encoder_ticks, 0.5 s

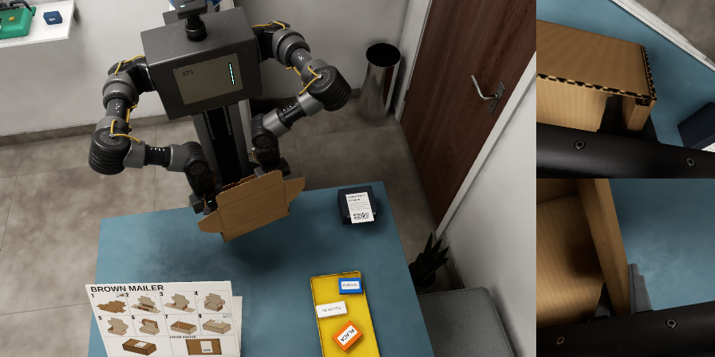R joints 107 14 -120 113 -60 -4 -1, 498 -114 131, 18 2 -98, 13 -99 0, 9. L joints 108 11 -120 118 -63 -6 21, 467 114 130, 18 3 -98, -12 99 0, 9. Torso joints 801. Base. Camera 1265 -56 1489, -53 10 -84, 29 95 -7
3268,2206,687,3332,1360,1998,2034,9,3277,2176,687,3396,1331,1984,2284,9,801,0,0,2048

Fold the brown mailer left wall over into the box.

3290,2211,700,3341,1349,2021,2039,0,3298,2179,702,3405,1320,2009,2291,0,802,0,0,2048
